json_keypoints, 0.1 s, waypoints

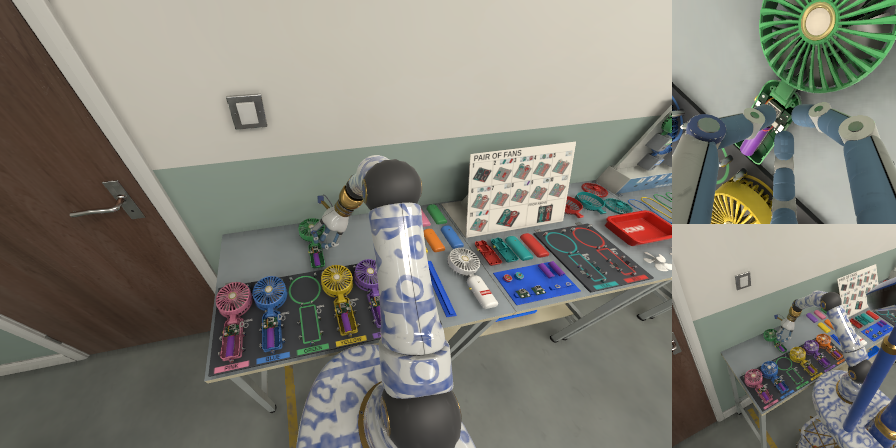R 609 66 44, 1 47 -88, 1 -88 -47, 17, tips 0 -16 147, 14 8 147, -15 9 146. Base. Camera 41 135 731, 67 -14 -73, -20 -98 0
{"arm": {"points": [607.5, 8.7, 149.3, 608.4, 82.0, 52.5, 608.7, 49.2, 34.8], "thumb": [0.0, -16.4, 146.6], "index": [14.1, 8.3, 146.7], "middle": [-14.6, 8.7, 146.3]}, "base": [0.0, 0.0, 0.000]}

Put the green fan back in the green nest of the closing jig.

{"arm": {"points": [608.2, 8.4, 185.8, 608.9, 81.6, 88.9, 609.2, 49.1, 71.4], "thumb": [0.0, -16.0, 146.4], "index": [14.0, 8.3, 146.0], "middle": [-13.8, 8.6, 146.4]}, "base": [0.0, 0.8, 0.000]}
